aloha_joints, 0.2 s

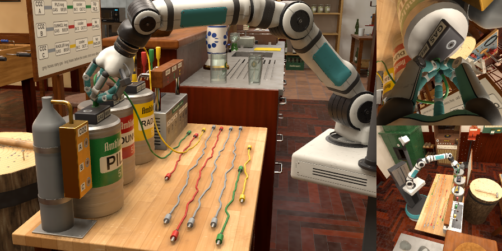R joints -54 36 58 -24 60 55, 576 562 308, 55 15 -82, 82 7 56, 10, tips 0 -11 142, 12 -3 143, 9 11 143, -10 11 144, -12 -3 143. Torso joints 513. Base. Camera -281 1355 547, 56 -79 -27, -82 -58 0
[-0.946, 0.631, 1.004, -0.426, 1.056, 0.961, 0.07, 0.000, -0.011, 0.142, 0.012, -0.003, 0.143, 0.009, 0.011, 0.143, -0.010, 0.011, 0.144, -0.012, -0.003, 0.143, 0.513, 0.000, 0.000, 0.000]

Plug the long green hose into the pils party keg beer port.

[-0.953, 0.627, 1.035, -0.452, 1.037, 0.982, 0.00, 0.000, 0.002, 0.134, -0.011, 0.003, 0.126, -0.006, -0.009, 0.126, 0.007, -0.010, 0.125, 0.010, 0.003, 0.126, 0.512, 0.000, 0.000, 0.000]
